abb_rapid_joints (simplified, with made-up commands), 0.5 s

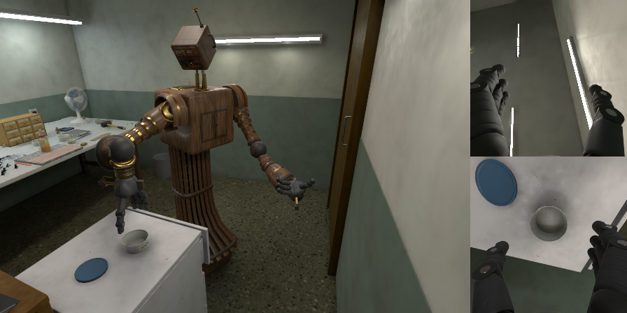R joints 25 68 85 -117 111 43, 479 -636 124, 4 -5 -100, -65 75 -6, 125, tips 0 -72 145, 23 71 146, 0 71 146, -23 70 147. L joints 42 -10 28 -45 78 -55, 719 -34 110, 36 -65 66, 77 61 18, 125, tips 0 72 145, 23 -70 146, 0 -70 147, -23 -70 147. Torso joints 709. Camera 1252 -885 634, -67 64 -38, 69 72 -2
T_ROB_R: MoveAbsJ [25.0,68.2,85.3,-116.7,110.7,43.2], v10, fine, tool0;
T_ROB_R: g_MoveTo 125.1;
T_ROB_R: Set_thumb [0.0,-72.0,144.9];
T_ROB_R: Set_index [23.0,70.7,146.4];
T_ROB_R: Set_middle [0.0,70.8,146.4];
T_ROB_R: Set_ring [-23.0,70.2,146.6];
T_ROB_L: MoveAbsJ [41.7,-10.1,28.0,-44.9,77.6,-54.9], v10, fine, tool0;
T_ROB_L: g_MoveTo 125.2;
T_ROB_L: Set_thumb [0.0,72.5,145.0];
T_ROB_L: Set_index [23.0,-70.4,146.3];
T_ROB_L: Set_middle [0.0,-70.4,146.8];
T_ROB_L: Set_ring [-23.0,-70.2,146.5];
Set_torso [709.4];

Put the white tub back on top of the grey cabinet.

T_ROB_R: MoveAbsJ [26.5,68.6,85.9,-116.8,111.9,43.4], v30, fine, tool0;
T_ROB_R: g_MoveTo 125.6;
T_ROB_R: Set_thumb [0.0,-73.0,145.0];
T_ROB_R: Set_index [23.0,70.6,146.5];
T_ROB_R: Set_middle [0.0,70.7,146.5];
T_ROB_R: Set_ring [-23.0,70.6,146.8];
T_ROB_L: MoveAbsJ [41.8,-10.0,27.9,-44.9,77.6,-54.9], v10, fine, tool0;
T_ROB_L: Set_thumb [0.0,72.9,145.1];
T_ROB_L: Set_index [23.0,-71.2,146.2];
T_ROB_L: Set_middle [0.0,-70.7,146.9];
T_ROB_L: Set_ring [-23.0,-70.5,146.5];
